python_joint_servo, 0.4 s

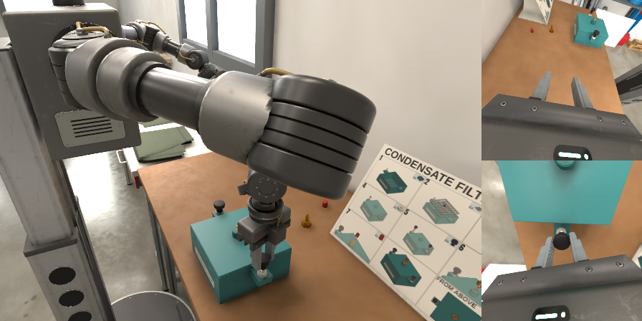R joints 92 65 -123 132 -65 -20 -136, 322 -394 945, 0 0 -100, 95 31 0, 30. L joints 79 60 -103 100 -29 36 48, 488 240 1035, -2 -85 -53, -100 1 1, 40. Torso joints 856. Base. Camera 81 -813 1454, 36 80 -48, 91 -41 0
right.servo_j([1.601, 1.143, -2.154, 2.307, -1.133, -0.350, -2.373])
right.gripper.move(0.030)
left.servo_j([1.383, 1.054, -1.805, 1.741, -0.510, 0.625, 0.837])
left.gripper.move(0.040)
torso.move(0.856)
base.move(0.000, 0.000, 0.000)

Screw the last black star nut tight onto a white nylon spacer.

right.servo_j([1.550, 1.147, -2.109, 2.293, -1.141, -0.361, -2.386])
right.gripper.move(0.024)
left.servo_j([1.383, 1.053, -1.805, 1.740, -0.510, 0.626, 0.837])
